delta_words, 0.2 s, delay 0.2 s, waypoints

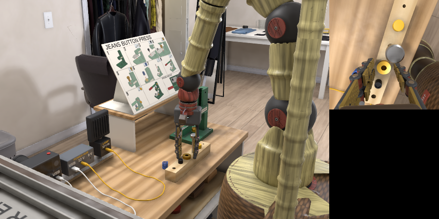R 81 605 1135, 0 100 0, 97 0 -23, 45. Base. Camera 668, 0 36 93, 100 0 0

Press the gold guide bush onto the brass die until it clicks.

R away 1 tipaway 0 close 23 B500501500
